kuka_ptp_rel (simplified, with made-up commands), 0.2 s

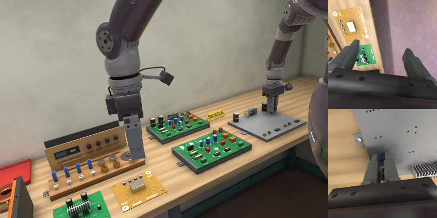R joints 64 47 42 59 0 32 -30, 257 -593 24, 0 0 -100, 57 82 0, 14. L joints -1 38 -5 101 0 46 37, 494 178 235, 0 0 -100, -59 81 0, 94. Torso joints 756. Base. Camera 205 538 482, 47 -81 -36, -88 -46 -11

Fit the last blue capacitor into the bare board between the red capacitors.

R: PTP_REL {A1 -0.20, A2 -2.65, A3 0.32, A4 1.76, A5 -0.01, A6 0.55, A7 0.21}
R: GRIP(0.4)
L: PTP_REL {A1 0.05, A2 -0.01, A3 0.01, A4 0.03, A5 0.03, A6 -0.03, A7 -0.07}
